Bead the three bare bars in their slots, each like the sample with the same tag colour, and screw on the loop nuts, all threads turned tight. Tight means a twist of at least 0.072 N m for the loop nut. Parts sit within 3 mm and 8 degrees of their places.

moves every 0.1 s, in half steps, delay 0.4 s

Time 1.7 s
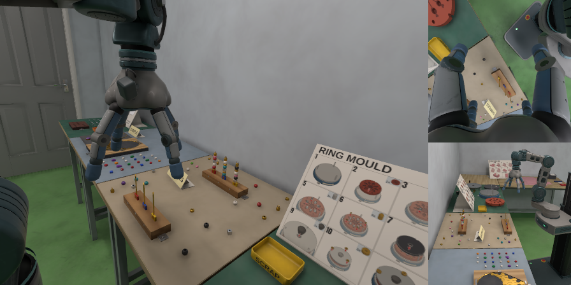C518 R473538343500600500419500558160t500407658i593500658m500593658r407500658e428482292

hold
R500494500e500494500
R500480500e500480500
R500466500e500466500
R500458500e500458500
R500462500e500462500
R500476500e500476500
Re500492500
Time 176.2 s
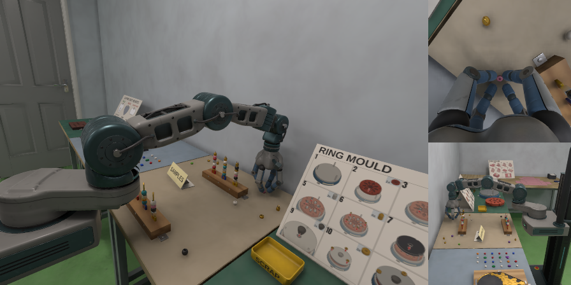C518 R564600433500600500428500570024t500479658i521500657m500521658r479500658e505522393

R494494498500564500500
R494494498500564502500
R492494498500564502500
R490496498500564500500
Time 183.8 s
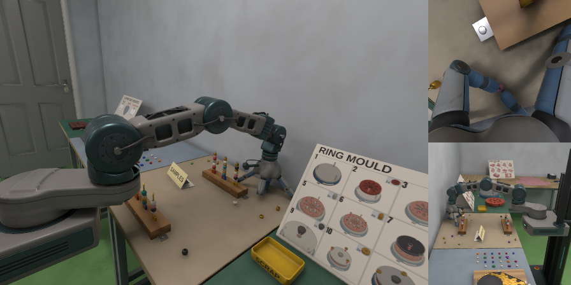C518 R564611434501600500549499587009t500487628i628500634m500514627r373500635e506525396

Rm500496496
Rt500503498
hold
hold
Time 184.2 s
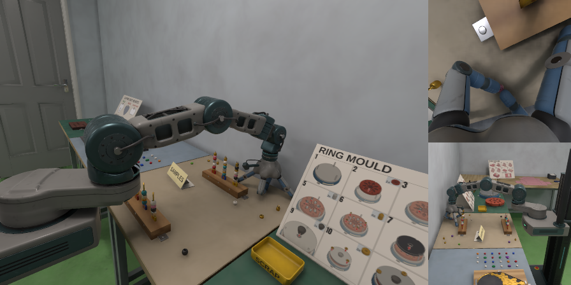C518 R564611434500600500549499587007t500488628i627500635m500513628r373500635e506525396

R498504500
R498496500
R500490500i493500507r507500507
R500482500i493500507r507500506
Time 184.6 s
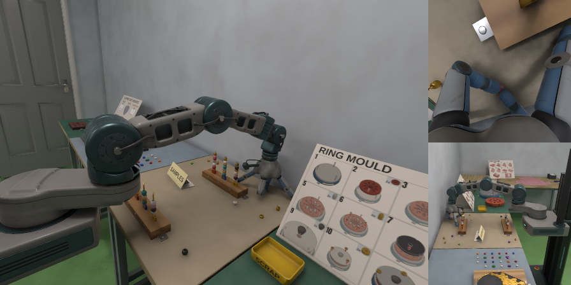C518 R564611434501600500549499587006t500488627i627500635m500513628r374500636e506525396

R500462500i492500506m500495496r508500506
R498438500i492500506r507500506e492472490
R492416498i493500505r507500505
R488400495500498500500i493500505r507500505
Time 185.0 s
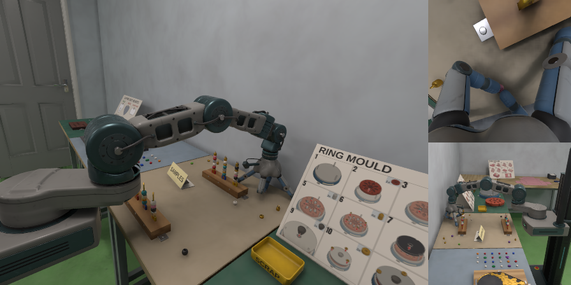C518 R564610434500600500549500587006t500488627i623500639m500513628r378500640e505525396

R478394493500494500500i493500505r507500505
R466394490500492502500i493500505r507500505
R451402486500490502500i493500504
R437416483500490502500i496500502r501500500
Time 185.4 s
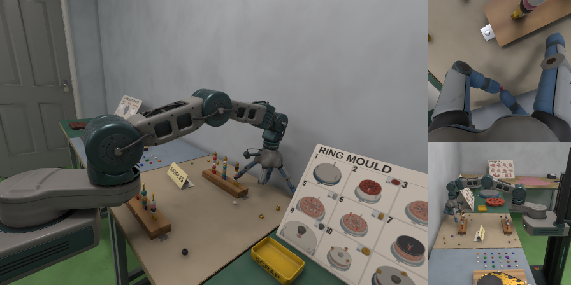C518 R563595433501600500549500587006t500488627i613500647m500513628r387500648e503515394

R423444478498490502500i499500501r497500498
R413472476498490502500i497500501e444440453
R401490473500490502500e441444445
R393496469500490502500i500500499e437446443
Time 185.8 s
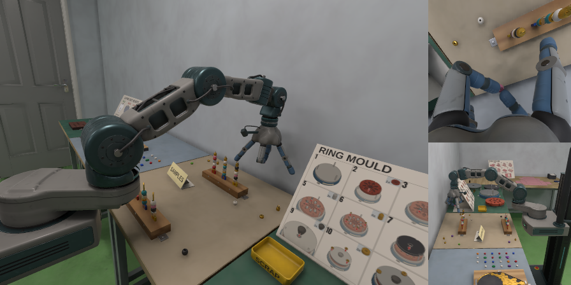C518 R557576432501600501544499590006t500488627i606500652m500513628r394500652e498503390

R391500469500488502500i498500501
R391502471500488502500i496500502
R391502471500490502500
R389502471500490502500
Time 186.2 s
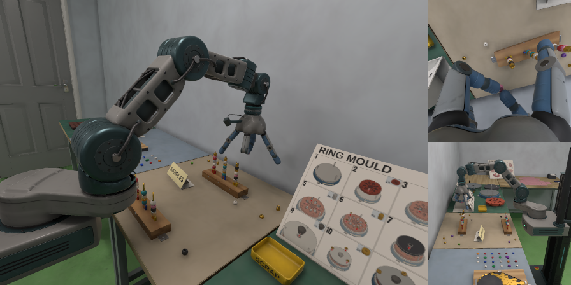C518 R539568427501600500537499593006t500488627i602500654m500513628r392500651e485489380

R389504471498490504500
R391506471498490504500
R391508471500490502500
R391510471500490502500
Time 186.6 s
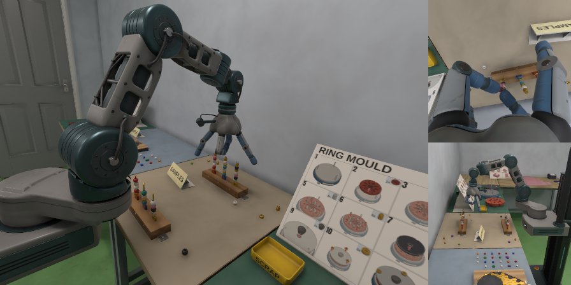C518 R516568420501600501530499595006t500488627i599500655m500513628r391500651e471479368

R391510471500488502500
R391512473498488502500
R391514471498490502500
R393518471500490504500
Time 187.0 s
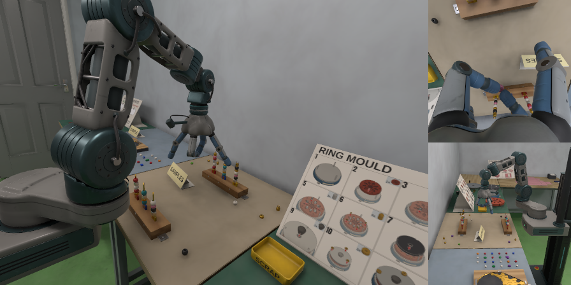C518 R490569413501600501522499597006t500488627i598500656m500513628r391500650e456473354

R397522473500490504500
R403524473498490502500
R423526480498492502500e494502494
R447528485500494502500e490502504
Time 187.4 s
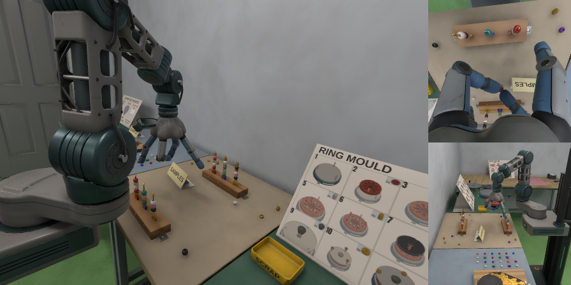C518 R470571408502600500516500599006t500488627i598500656m500513628r391500650e452472346

R470524491e490502508
R490516500
R498508502
hold
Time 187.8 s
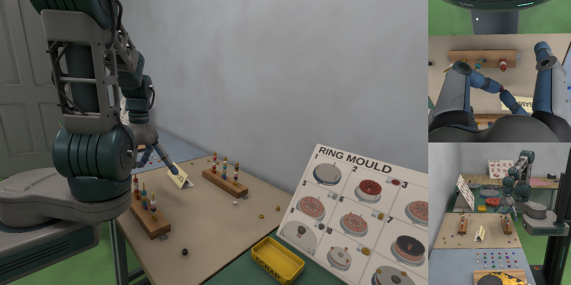C518 R449577402501600500509500600006t500488627i598500656m500513628r391500650e450472342

R500500500500500502500
hold
hold
R500506498
